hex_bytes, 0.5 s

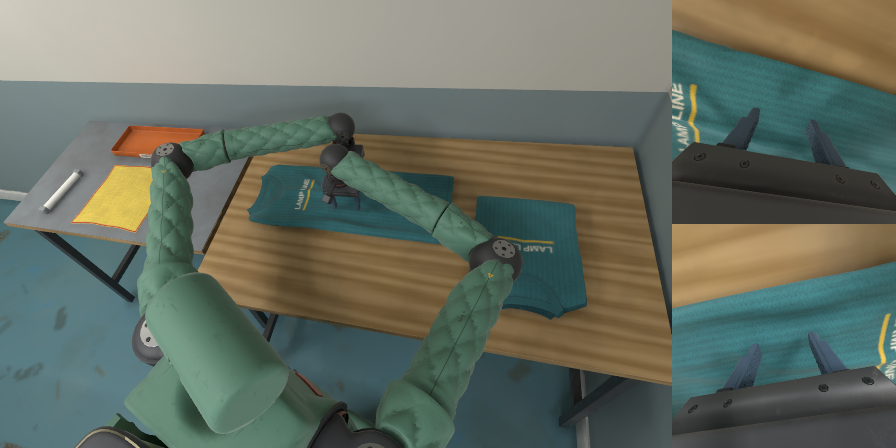R -132 1022 829, 1 100 0, -98 1 20, 66. L -117 1021 960, 0 100 1, 98 0 -20, 66. Base. Camera 1078, -13 80 59, 99 16 0

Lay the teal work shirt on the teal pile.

7FA84F8B87F081E84366E8198508C780A7F684566C800800800
